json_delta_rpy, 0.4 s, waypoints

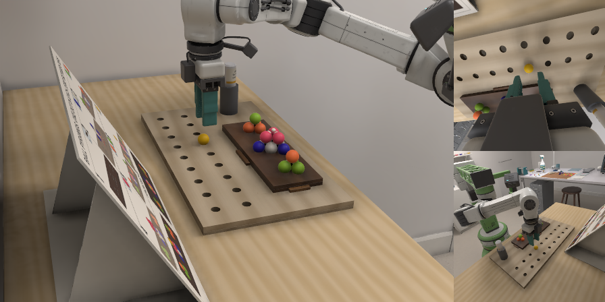R 879 34 77, -1 0 -100, 23 -97 0, 35. Camera 953 1120 532, -10 -89 -44, -99 10 1

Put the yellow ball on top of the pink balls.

{"arm": {"position": {"x": 5.9, "y": 1.8, "z": -20.1}, "rotation": {"roll": 0.0, "pitch": -0.5, "yaw": -0.1}}}
